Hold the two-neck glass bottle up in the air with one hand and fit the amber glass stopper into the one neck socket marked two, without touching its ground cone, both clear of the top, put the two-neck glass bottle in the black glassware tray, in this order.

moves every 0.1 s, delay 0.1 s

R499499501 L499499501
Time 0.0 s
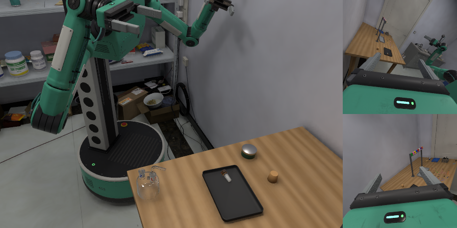C536 R489558428590507457456505410110e403636428 L556581555494507400407464503110e533653659

R498503500
R497509498500500501500
R495522493501500503500
R493535488502500505500
R491546484502501506500
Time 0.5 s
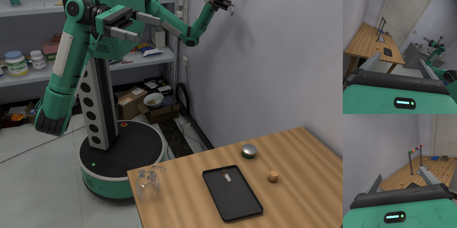C536 R488564425590510457456505410110e403641430 L555581555494507400407463503110e533653659

R490550482502501506500
R489552482502501506500
R489552482502501507500
R490552482502500507500
R490552481503500507500
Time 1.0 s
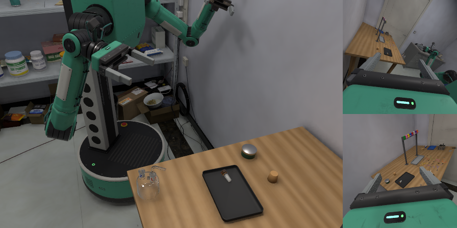C536 R483591416587522457455503411110e399663448 L555581555494507400407463503110e533653659

R490553481503501507500
R489552481502501507500
R489552482502501507500
R489552482503501507500
R490552482503501506500
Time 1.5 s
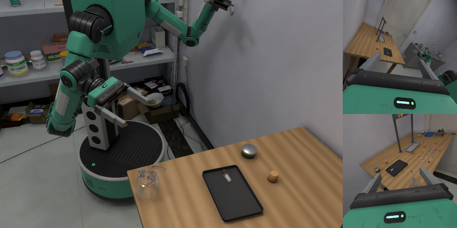C536 R478619405584534457454502411110e391674466 L555581555494507400407463503110e533653659

R490552482502501506500
R491551482502501506500
R492549482502500506500
R497543484502500505500
R504536487
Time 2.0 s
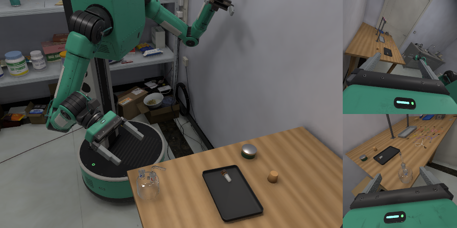C536 R473646395579545459453501412110e385677477 L555581555494507400407463503110e533653659

R508525491500501502500
R508515495
R505506498
hold
hold
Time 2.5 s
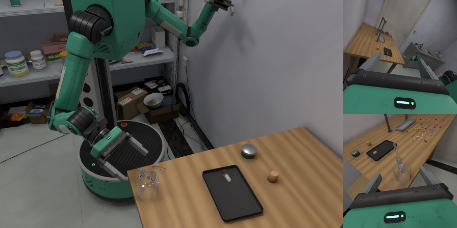C536 R477656392578547458453500412110e386678479 L556581555494507400407463503110e533653659

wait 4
R499498501
R498497501
hold
hold
R500500501500500500484
R501503500500499500500
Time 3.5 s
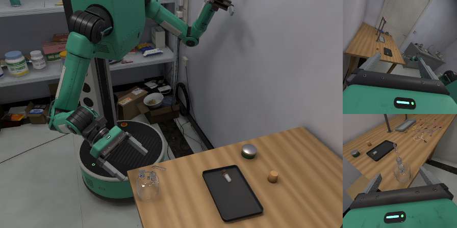C536 R476656392578547458453500412110e386678479 L555581555494507400407463503110e533653659

R503506498500498500500
R506512495500498499500
R509517493500497499496
R514519492
R517517491500499500494
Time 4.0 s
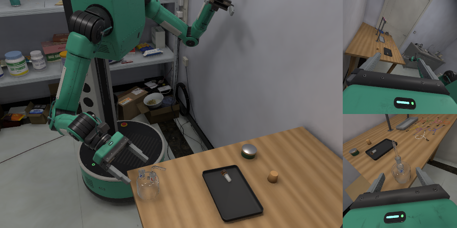C536 R479661390579547461456500410090e387679478 L555581555494507400407463503110e533653659

R516513492
R513509494
R509505496
R505502498
hold
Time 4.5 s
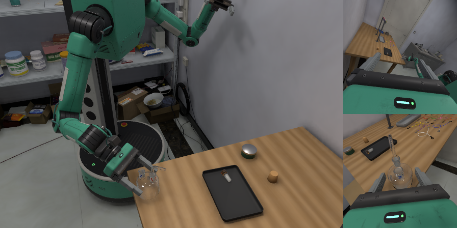C536 R487668386580547462457500410084e392679476 L556581555494507400407463503110e533653659

hold
R500498501500499500460
R500499501500499500460
R499499501500500500460
R499499501500500500490
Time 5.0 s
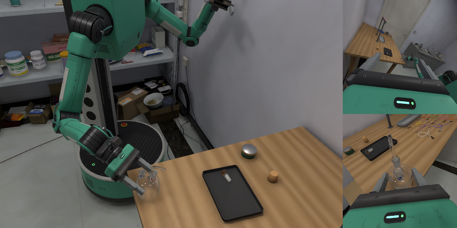C536 R487668385580547462457500410069e392679475 L555581555494507400407463503110e533653659

R499499501500500500490
R499499501500500500490
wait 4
R499496501 L497503496500500499500
R500492501 L494509489500500498500
R501485502 L490517477501501497500
R502480505500499500500 L487524468501501496500
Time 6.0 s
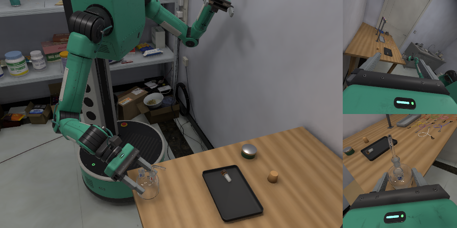C536 R487667385580547462457500410069e392679475 L555583553494507400407465503110e533654658

R507479515500496500500e503498495 L484529461501502495500
R513481525500493499500e504500497 L483532458501502494500
R519484536500490499500e503500499 L483532458502501494500
R523486543500488500500e502500498 L483532458502501494500
R525486547499487500500e503499497 L483531458502501494500
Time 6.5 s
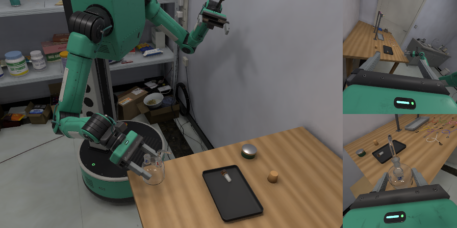C536 R493659394583547469465501406069e393678473 L547598533492510401404473505110e529661647

R525486548500486500500e505500496 L483531458501501495500
R525486547500486500500 L483531458501502494500
R525487547500486500500 L483532458502502494500
R524487547500487499500 L483532458502501494500
R524486547500487499500 L483531458502501495500
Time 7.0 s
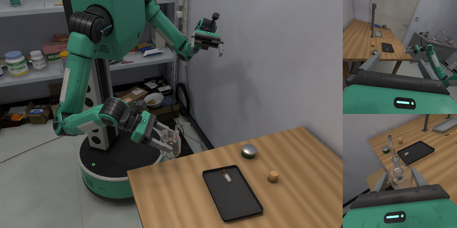C536 R506653418587547490488500401069e396678471 L539615510490514401402483507110e524666634

R524486547500487500500e516499492 L483531459501501495500
R524487547500486500500e519499491 L483532458501501494500
R522488545500487500500e520499492 L484532458502501494500
R520488541500488500500 L484531458502501494500
R515490531500491499500 L484530459501501495500
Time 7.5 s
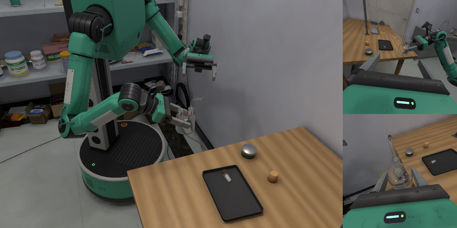C536 R519647442588547510511500401069e403677467 L530632487490518402401493509110e518670619

R509493520500494499500 L486528461501501496500
R504496510 L489523465501501497500
L492518471501501498500
L496512480
L498506488
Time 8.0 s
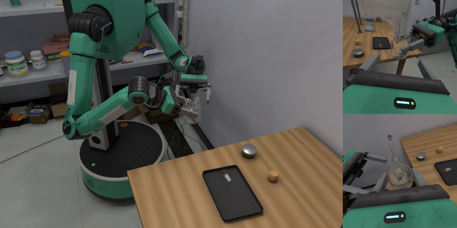C536 R524644451587547518520500402069e408677465 L524645466489521403401500511110e514669606

hold
L500499500
hold
hold
hold
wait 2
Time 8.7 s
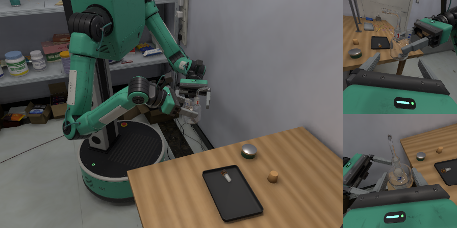C536 R524644451587547518520500402069e408677465 L523647463489521403401500511110e513669603

L498498502
L498497502
L499498502
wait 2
L500500497500499500484
L500501491
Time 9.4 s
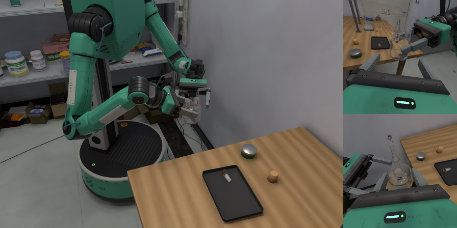C536 R524644451587547518520500402069e408677465 L523647463489521403401500511110e513669603

L499503481499499500500
L498504475499499500496
L497505474
L497505477500500500494
L498503485
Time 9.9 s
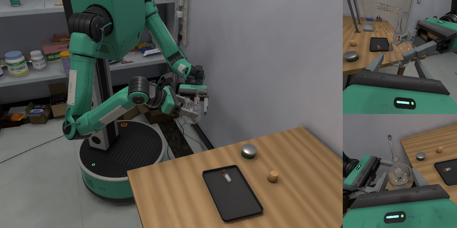C536 R524644451587547518520500402069e408677465 L523649453490520403400500510090e511666595

L499500493
L500499498
hold
L499499501
L499499502500500500460
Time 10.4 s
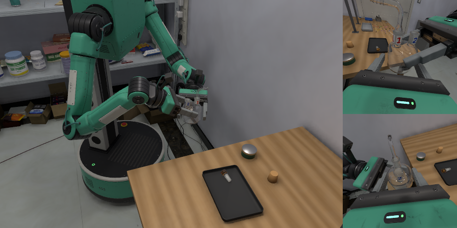C536 R524644451587547518520500402069e408677465 L522650448490520403400499510084e510664591

L499499502500500500460
L500499501500500500460
L500499501500500500490
L500498501500500500490
L500498501500499500490
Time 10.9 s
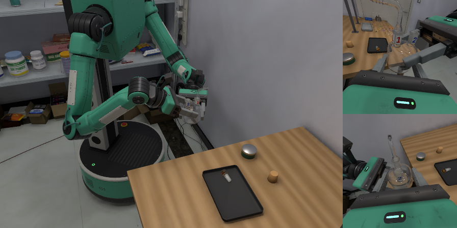C536 R524644451587547518520500402069e408677465 L522650448490520403401499510069e511664591

hold
hold
hold
hold
R499499501500500500525
hold
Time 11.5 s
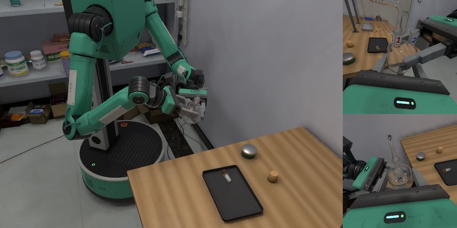C536 R524644451587547518520500402069e408676465 L522650448490521403400500510069e510664591

hold
hold
R497497501
R493495501
R486492499
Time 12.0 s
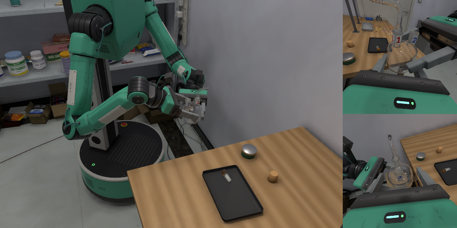C536 R523644451587547518520500402094e408676465 L523650448491521403400499509069e510664591

R478488497
R475486493499499501500
R478487490497496502500
R485491486493493503460
R491496482490489505460e499482475
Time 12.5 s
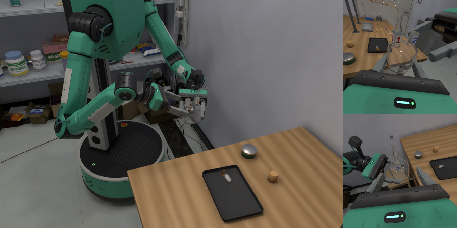C536 R513638447585549520524498403094e401673462 L522650448491520403400499509069e510664591

R496499479489487506460e503478471
R498500478488486506468 L499499502
R499501478487486506500
R500502479487486506500
R502503481488487506500
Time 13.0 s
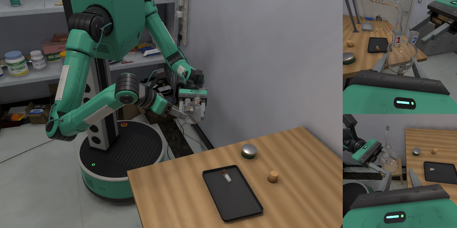C536 R512639435574562527547482414039e401662447 L522651448491521403400499509069e510665591

R503503482488487506500
R503503482487486506500
R504503482487486506500
R505504483487487506500
R506504485487487506500e515478483
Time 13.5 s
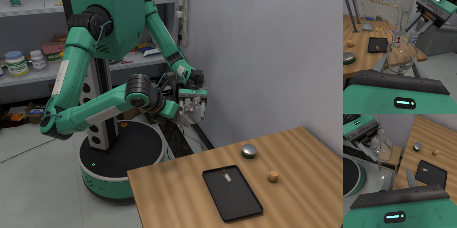C536 R514641425559576528569471434036e405648435 L522651448491521403400499509069e510665591

R507505486487486507500e517481486
R508505486488486506500
R509506487488487506500
R510507488487487506500
R511506489487486506500
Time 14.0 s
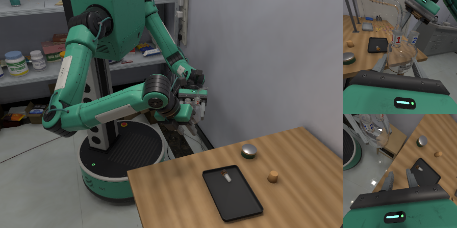C536 R518645417543588523586469460036e413638428 L522651448491521403400499509069e510665591

R512507490487486506500
R513507491487486506500
R515508491487486506500
R516508492487487506500 L499498501
R516509493488487506500
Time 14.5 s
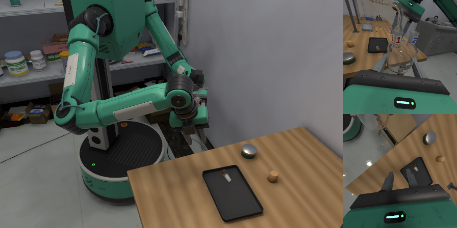C536 R525649411528596511596473490036e425632425 L522650448491521403400499509069e510665591

R517509495488486505500
R519509495487486505500
R520510496487486506500
R521510497487487506500
R522511498487487506500
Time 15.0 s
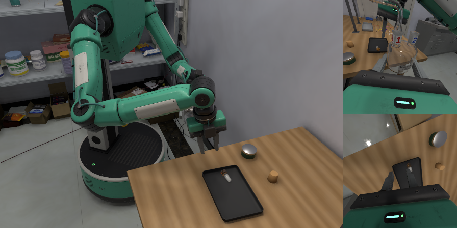C536 R535655408516599495597485519036e438630426 L522650448491521403400499509069e510665591

R522511498487487505500e527503509
R520513498489488505500e523503509
R515516498492491504500e517503507
R509515497495495502500
R504512498
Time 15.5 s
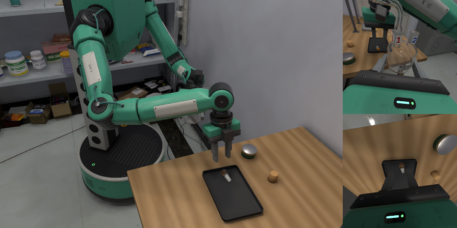C536 R545663406509597479592499539036e450631429 L522651448491521403400499509069e510665591

R501507499
hold
hold
hold
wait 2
R500501501500499500495
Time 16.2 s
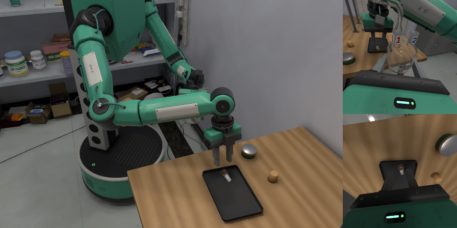C536 R546666405510597479592500540036e451632430 L522650448491520403400499509069e510665591

R500504501
R501510500
R502514499
R503515499
R502514499499499500500
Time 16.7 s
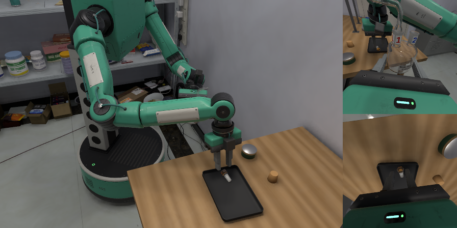C536 R547671404510597479591500541031e451633431 L522650448491521403400499509069e510665591

R501512500
R500509500
R500505500
R500503500
hold
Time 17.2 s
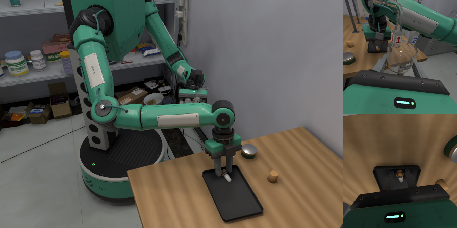C536 R548677404510597478591500542031e451634432 L522650448491521403400499509069e510665591

hold
R499498501500500500469
hold
hold
hold
